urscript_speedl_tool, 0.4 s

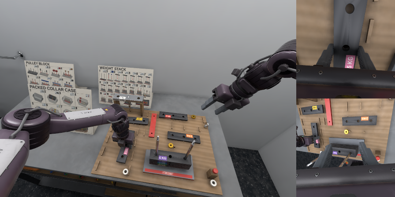R 262 406 350, -34 92 18, 93 36 -8, 58. L -131 724 341, 0 100 -2, 98 -1 -20, 50. Base. Camera 761, 0 70 71, 100 0 0

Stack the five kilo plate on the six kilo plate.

speedl(in_tool([-0.001, 0.000, -0.001, 0.00, 0.00, 0.00]), a=5) # right
rq_move(121) # right
speedl(in_tool([-0.019, 0.084, -0.221, 0.01, 0.01, 0.74]), a=5) # left
rq_move(163) # left
set_base([0.000, 0.000, 0.000])
